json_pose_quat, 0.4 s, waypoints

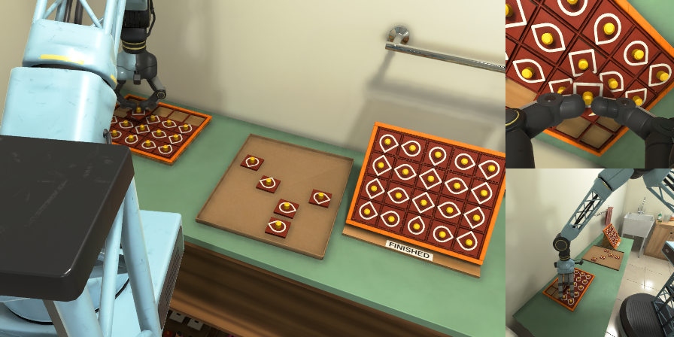R 777 146 67, -3 7 -100, -28 96 8, 6, tips 0 -17 158, 30 111 168, 0 12 160, -30 111 167. Camera -282 -245 772, 76 4 -64, 9 -100 4
{"arm": {"position": [0.777, 0.146, 0.067], "rotation": [0.010, 0.140, -0.989, -0.037], "gripper": 0.006, "thumb": [0.000, -0.017, 0.158], "index": [0.030, 0.111, 0.168], "middle": [0.000, 0.012, 0.160], "ring": [-0.030, 0.111, 0.167]}}

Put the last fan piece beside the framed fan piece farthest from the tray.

{"arm": {"position": [0.826, 0.210, 0.048], "rotation": [0.008, 0.224, -0.974, -0.038], "gripper": 0.000, "thumb": [0.000, -0.016, 0.158], "middle": [0.000, 0.009, 0.159], "ring": [-0.030, 0.112, 0.168]}}
